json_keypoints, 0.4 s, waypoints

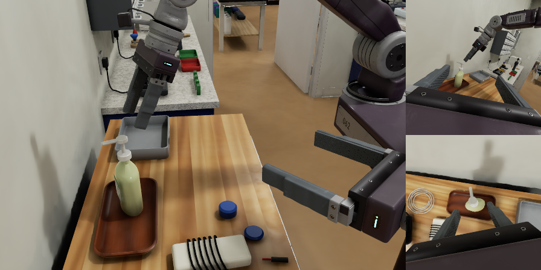R 633 -93 1181, 41 16 -90, 36 -93 0, 66. L 390 185 1243, 60 -80 -7, -80 -60 1, 110. Camera 560 573 1518, -9 -86 -51, -99 11 -1
{"right": {"points": [583.3, -112.0, 1288.2, 617.3, -53.1, 1180.4, 648.3, -133.0, 1180.6]}, "left": {"points": [318.1, 281.0, 1251.1, 337.6, 146.2, 1243.4, 441.8, 224.0, 1242.2]}}

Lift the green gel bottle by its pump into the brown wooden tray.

{"right": {"points": [544.3, -127.6, 1328.4, 578.0, -68.7, 1220.5, 609.0, -148.6, 1220.7]}, "left": {"points": [318.0, 280.9, 1251.3, 337.6, 146.1, 1243.4, 441.7, 224.0, 1242.4]}}
